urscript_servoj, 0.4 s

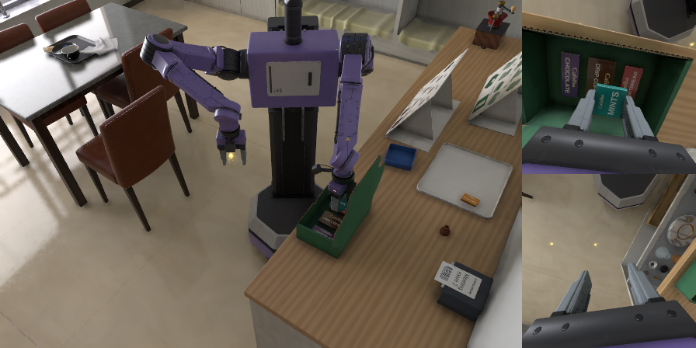R joints 142 51 38 127 -47 -79 80, 403 -212 187, 0 1 -100, 0 100 1, 59. L joints 133 -12 5 94 18 -45 76, 523 153 96, -1 1 -100, -83 55 1, 44. Torso joints 740. Base. Camera 1453 -12 1174, -70 -7 -71, -5 100 -6
servoj([2.4755, 0.8913, 0.6605, 2.2133, -0.8166, -1.3805, 1.3912]) # right
rq_move(94) # right
servoj([2.3264, -0.2039, 0.0942, 1.6405, 0.3113, -0.7926, 1.3235]) # left
rq_move(136) # left
set_torso([0.740])
set_base([0.000, 0.000, 0.0000])

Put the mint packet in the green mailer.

servoj([2.4752, 0.8927, 0.6601, 2.2131, -0.8161, -1.3810, 1.3900]) # right
servoj([2.1099, -0.2342, 0.0641, 1.4852, 0.3000, -0.7086, 1.3164]) # left
rq_move(163) # left
set_base([0.000, 0.000, 0.0004])
